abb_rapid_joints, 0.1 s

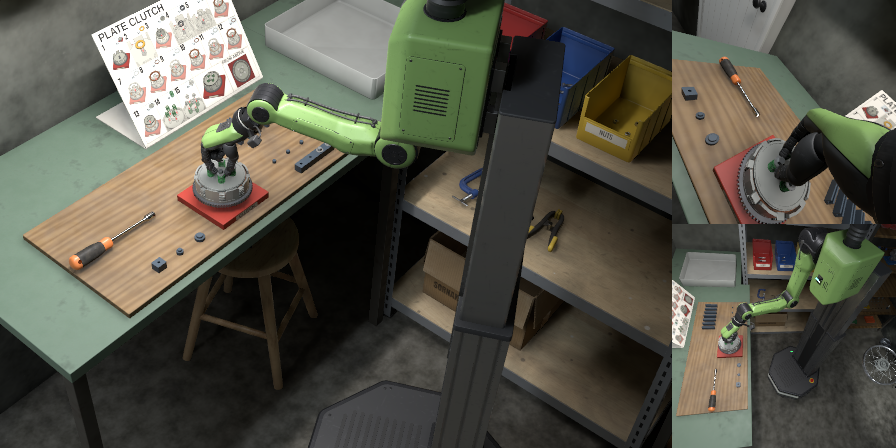R joints 4 1 99 -66 -2, 511 -167 973, 0 -4 -100, 100 2 0, 5, tips 13 33 125, 16 61 125, 7 45 75, -10 41 67. Torso joints 928. Base. Camera -66 1321 2317, 15 -71 -69, -97 -24 4
MoveAbsJ [4.1,1.2,98.6,-65.7,-1.7], vmax, fine, tool0;
g_MoveTo 4.9;
Set_thumb [12.6,33.0,124.6];
Set_index [16.1,61.1,125.0];
Set_middle [6.7,44.6,75.4];
Set_ring [-10.0,41.2,67.3];
Set_torso [928.4];
Set_base [0.0,0.0,0.0];

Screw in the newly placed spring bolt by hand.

MoveAbsJ [4.1,1.1,98.6,-65.6,-1.7], vmax, fine, tool0;
g_MoveTo 8.1;
Set_thumb [16.0,30.4,124.7];
Set_index [15.1,64.7,125.1];
Set_middle [6.6,44.5,75.4];
Set_ring [-10.0,41.2,66.6];
